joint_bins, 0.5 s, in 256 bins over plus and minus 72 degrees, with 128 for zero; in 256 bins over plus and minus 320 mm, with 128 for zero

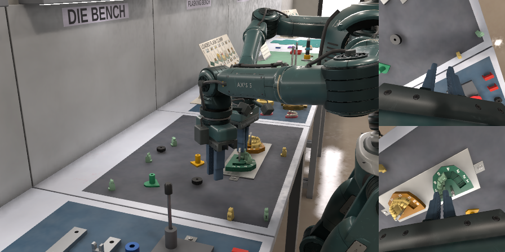R joints 96 -9 -113 89 -82 66 -71, 346 116 915, -1 1 -100, 25 97 0, 7. L joints 96 88 -105 121 85 -81 78, 343 392 961, 0 0 -100, -71 71 0, 22. Torso joints 441. Base. Camera 100 1180 1355, 34 -88 -33, -93 -36 -1

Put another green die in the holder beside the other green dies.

127 128 127 127 127 127 128 0 128 128 128 128 128 128 128 52 128 128 128 128
